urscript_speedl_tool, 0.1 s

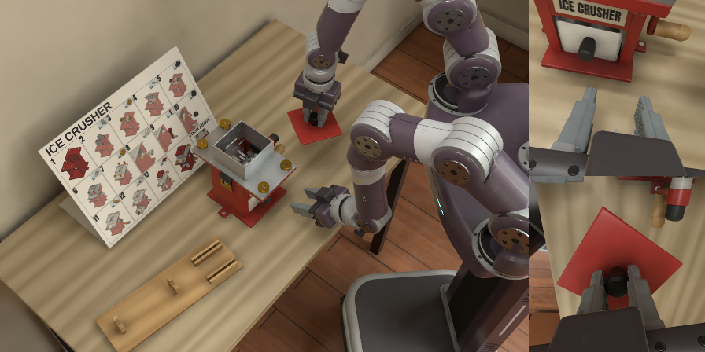R 117 1158 958, 1 100 2, -89 0 45, 25. L 92 1303 818, -62 58 53, 64 -1 76, 44. Base. Camera 1364, 0 83 56, 100 0 0

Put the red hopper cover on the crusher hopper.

speedl(in_tool([0.140, 0.113, -0.165, -0.02, -0.02, -0.97]), a=5) # right
rq_move(255) # right
speedl(in_tool([0.000, 0.000, 0.000, 0.00, 0.00, 0.00]), a=5) # left
rq_move(136) # left
set_base([0.000, 0.000, 0.00])
